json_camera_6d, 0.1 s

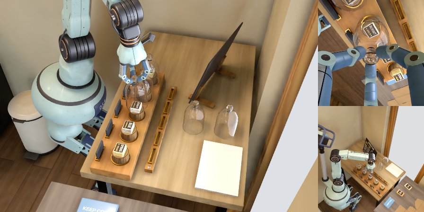R -83 -97 1183, 3 66 75, 28 71 -64, 17, tips 0 -17 146, 14 8 145, -15 8 145. Base. Camera 1013, 0 -69 -72
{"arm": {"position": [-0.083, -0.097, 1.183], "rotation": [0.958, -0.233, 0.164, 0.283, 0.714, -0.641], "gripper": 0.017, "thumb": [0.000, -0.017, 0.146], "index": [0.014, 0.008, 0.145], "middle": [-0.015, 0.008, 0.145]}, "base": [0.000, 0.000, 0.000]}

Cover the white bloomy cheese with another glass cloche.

{"arm": {"position": [-0.083, -0.086, 1.195], "rotation": [0.959, -0.222, 0.175, 0.282, 0.712, -0.643], "gripper": 0.003, "thumb": [0.000, -0.002, 0.138], "index": [-0.003, -0.001, 0.135], "middle": [0.001, -0.003, 0.135]}, "base": [0.000, 0.000, 0.000]}
